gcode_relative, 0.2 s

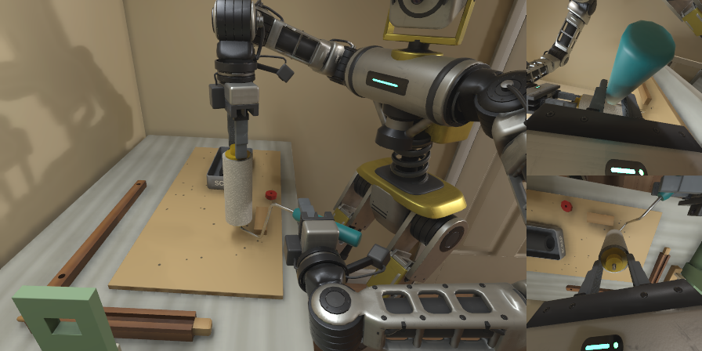R 459 12 233, -1 0 -100, 8 100 0, 44. L 376 134 141, -34 -94 1, -1 0 -100, 25. Base. Camera 622 490 448, -37 -80 -48, -92 40 4

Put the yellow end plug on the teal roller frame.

T1 G91 G1 X0.0 Y0.0 Z0.0 A0.0 B0.0 C0.0 S43.8
T2 G91 G1 X0.0 Y0.0 Z0.0 A0.0 B0.0 C0.0 S0.3
